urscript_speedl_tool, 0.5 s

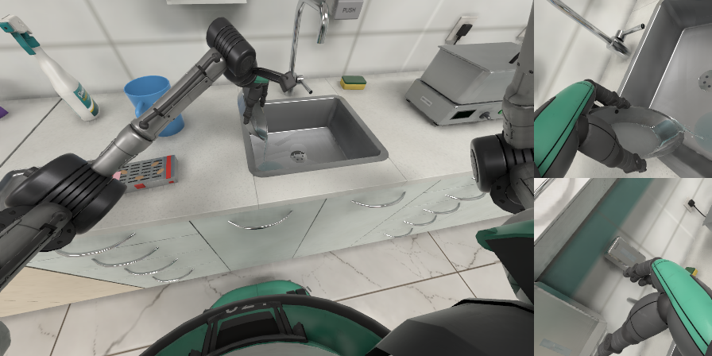R 133 -58 398, -60 -1 80, 80 0 60, 96, tips 15 -12 123, 21 106 124, 4 106 125, -13 107 122, -28 104 102. L -30 291 463, -15 97 17, -39 10 -92, 74, tips 16 4 125, 25 -84 129, 3 -87 127, -14 -80 125, -37 -121 88. Camera 396, 2 80 59, 100 -2 0

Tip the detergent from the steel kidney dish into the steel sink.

speedl(in_tool([0.000, 0.000, 0.000, 0.00, 0.00, 0.00]), a=5) # right
rq_move(0) # right
set_thumb([0.000, 0.000, 0.000]) # right
set_index([0.000, 0.000, 0.000]) # right
set_middle([0.000, 0.000, 0.000]) # right
set_ring([0.000, 0.000, 0.000]) # right
set_little([0.000, 0.000, 0.000]) # right
speedl(in_tool([0.019, -0.003, -0.026, 0.00, -0.49, 0.05]), a=5) # left
rq_move(98) # left
set_thumb([0.000, 0.000, 0.000]) # left
set_index([0.000, 0.000, 0.000]) # left
set_middle([0.000, 0.000, 0.000]) # left
set_ring([0.000, 0.000, 0.000]) # left
set_little([0.000, 0.000, 0.000]) # left
